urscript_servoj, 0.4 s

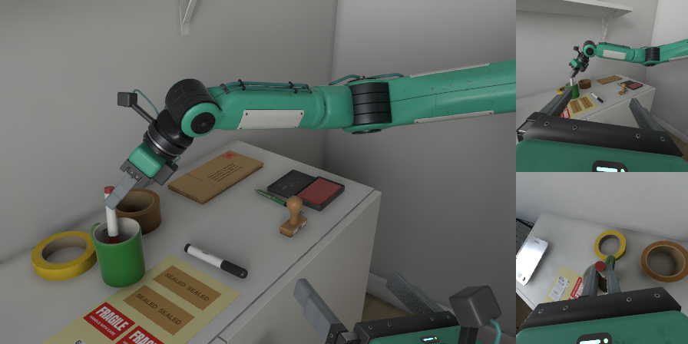R joints 71 26 -56 60 45 -64 44, 899 -263 142, 67 3 -74, -19 -96 -21, 15. L joints 37 39 -33 109 108 -43 120, 599 80 225, 27 -96 -7, -94 -24 -23, 110. Torso joints 578. Camera 753 445 582, -12 -86 -49, -99 13 1
servoj([1.2406, 0.4569, -0.9743, 1.0524, 0.7800, -1.1102, 0.7619]) # right
rq_move(219) # right
servoj([0.6510, 0.6871, -0.5777, 1.9038, 1.8900, -0.7470, 2.0997]) # left
rq_move(0) # left
set_torso([0.578])

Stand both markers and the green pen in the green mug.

servoj([1.2180, 0.4479, -0.9765, 1.0403, 0.7645, -1.0832, 0.7668]) # right
rq_move(255) # right
